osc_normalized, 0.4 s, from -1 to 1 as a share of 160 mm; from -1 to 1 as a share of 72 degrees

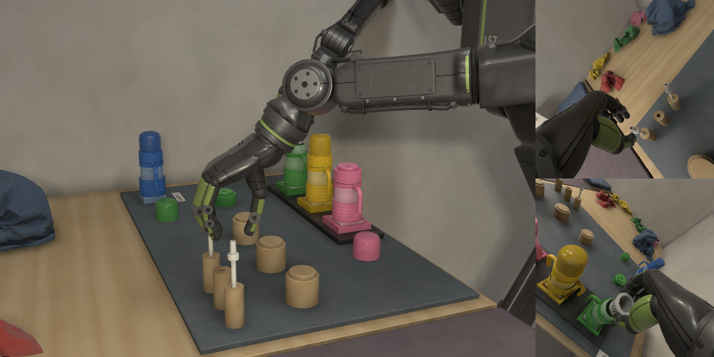R 325 -412 172, 6 -3 -100, 98 17 6, 30, tips 15 23 124, 21 68 126, 4 68 125, -12 62 121, -28 64 109. L 654 118 160, 1 -1 -100, -94 34 -1, 29, tips 15 -24 125, 21 -69 126, 4 -69 126, -13 -69 122, -28 -71 109. Base. Camera 903 904 470, -34 -90 -28, -93 36 -1

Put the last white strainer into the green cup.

[0.004, 0.000, -0.135, 0.000, 0.000, 0.000, 0.69, 0.006, -0.001, 0.001, 0.000, 0.000, 0.000, 0.000, 0.000, 0.000, 0.000, 0.000, 0.000, 0.000, 0.000, 0.000, 0.000, 0.000, 0.000, 0.000, 0.000, 0.000, 0.38, 0.000, 0.000, 0.000, 0.000, 0.000, 0.000, 0.000, 0.000, 0.000, 0.000, 0.000, 0.000, 0.000, 0.000, 0.000, 0.000, 0.000, 0.000]
